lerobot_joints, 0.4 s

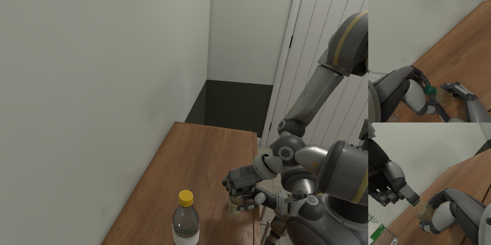R joints 31 10 -58 78 123 98 3, 585 -127 47, 97 -18 -17, -18 -98 0, 31, tips 13 17 105, 18 61 105, 3 61 105, -11 61 102, -24 56 92. L joints 73 10 -84 82 43 -57 38, 588 -127 90, 0 0 -100, -77 64 0, 10, tips 14 -23 90, 15 -55 92, 5 -37 63, -8 -34 56, -18 -33 50. Torso joints 259. Camera 922 158 581, -42 -74 -52, -87 49 -1
{"right_j1.pos": 30.5, "right_j2.pos": 10.2, "right_j3.pos": -57.5, "right_j4.pos": 78.2, "right_j5.pos": 122.7, "right_j6.pos": 98.1, "right_j7.pos": 2.7, "right_grip.pos": 39, "right_thumb_x.pos": 13.0, "right_thumb_y.pos": 17.1, "right_thumb_z.pos": 104.6, "right_index_x.pos": 18.3, "right_index_y.pos": 60.6, "right_index_z.pos": 105.4, "right_middle_x.pos": 3.3, "right_middle_y.pos": 61.2, "right_middle_z.pos": 105.2, "right_ring_x.pos": -10.7, "right_ring_y.pos": 60.5, "right_ring_z.pos": 102.3, "right_little_x.pos": -23.6, "right_little_y.pos": 56.3, "right_little_z.pos": 91.7, "left_j1.pos": 73.0, "left_j2.pos": 10.4, "left_j3.pos": -84.0, "left_j4.pos": 82.1, "left_j5.pos": 42.9, "left_j6.pos": -56.8, "left_j7.pos": 37.9, "left_grip.pos": 13, "left_thumb_x.pos": 14.5, "left_thumb_y.pos": -22.7, "left_thumb_z.pos": 90.4, "left_index_x.pos": 14.9, "left_index_y.pos": -54.5, "left_index_z.pos": 91.6, "left_middle_x.pos": 5.1, "left_middle_y.pos": -36.7, "left_middle_z.pos": 62.5, "left_ring_x.pos": -8.3, "left_ring_y.pos": -33.8, "left_ring_z.pos": 55.9, "left_little_x.pos": -18.1, "left_little_y.pos": -32.8, "left_little_z.pos": 50.3, "t1.pos": 258.8}

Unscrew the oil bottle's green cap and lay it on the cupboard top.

{"right_j1.pos": 30.4, "right_j2.pos": 10.1, "right_j3.pos": -57.5, "right_j4.pos": 77.9, "right_j5.pos": 122.9, "right_j6.pos": 97.9, "right_j7.pos": 2.9, "right_grip.pos": 21, "right_thumb_x.pos": 13.4, "right_thumb_y.pos": 41.2, "right_thumb_z.pos": 97.6, "right_index_x.pos": 17.8, "right_index_y.pos": 47.7, "right_index_z.pos": 102.2, "right_middle_x.pos": 3.3, "right_middle_y.pos": 54.0, "right_middle_z.pos": 102.9, "right_ring_x.pos": -10.6, "right_ring_y.pos": 56.8, "right_ring_z.pos": 101.8, "right_little_x.pos": -23.5, "right_little_y.pos": 56.2, "right_little_z.pos": 91.7, "left_j1.pos": 73.1, "left_j2.pos": 10.3, "left_j3.pos": -84.0, "left_j4.pos": 82.1, "left_j5.pos": 43.0, "left_j6.pos": -56.8, "left_j7.pos": 37.9, "left_grip.pos": 8, "left_thumb_x.pos": 14.3, "left_thumb_y.pos": -24.0, "left_thumb_z.pos": 89.5, "left_index_x.pos": 14.7, "left_index_y.pos": -50.8, "left_index_z.pos": 90.1, "left_middle_x.pos": 5.1, "left_middle_y.pos": -36.7, "left_middle_z.pos": 62.6, "left_ring_x.pos": -8.3, "left_ring_y.pos": -33.8, "left_ring_z.pos": 54.9, "left_little_x.pos": -18.4, "left_little_y.pos": -32.8, "left_little_z.pos": 50.1, "t1.pos": 258.5}
